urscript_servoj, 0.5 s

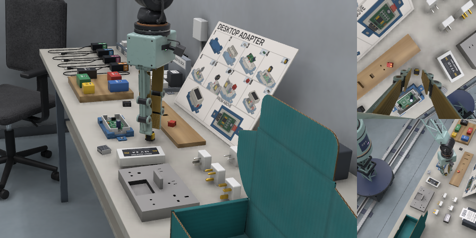R joints -3 57 93 0 30 50, 875 47 54, 0 0 -100, -72 -69 0, 39. Torso joints 228. Camera 493 -1105 525, 35 87 -35, 93 -36 4
servoj([-0.0559, 0.9907, 1.6174, -0.0044, 0.5314, 0.8653])
rq_move(199)
set_torso([0.228])

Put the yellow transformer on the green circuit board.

servoj([-0.0559, 1.0079, 1.6163, -0.0047, 0.5135, 0.8668])
